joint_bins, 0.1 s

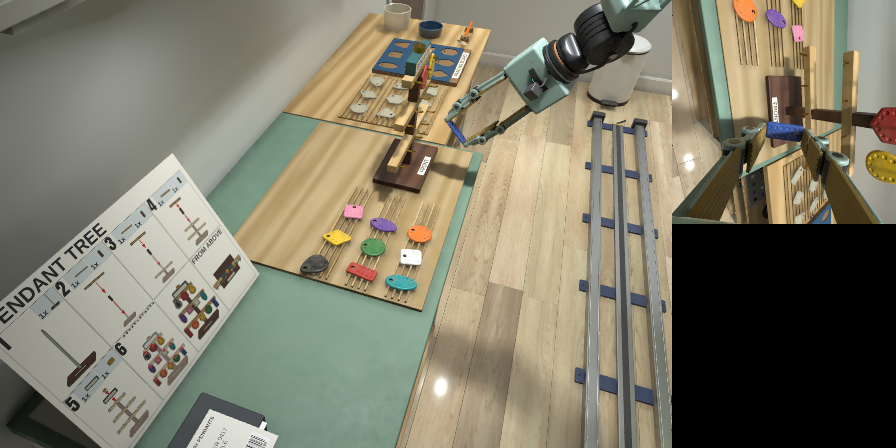R joints 37 39 115 99 28 -39, 796 -391 1002, 64 9 -76, 77 -4 64, 60. Torso joints 160. Base. Camera 479 644 1656, 40 -61 -68, -84 -55 0

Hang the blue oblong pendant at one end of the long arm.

132 134 125 143 137 108 82 128 128 128 128
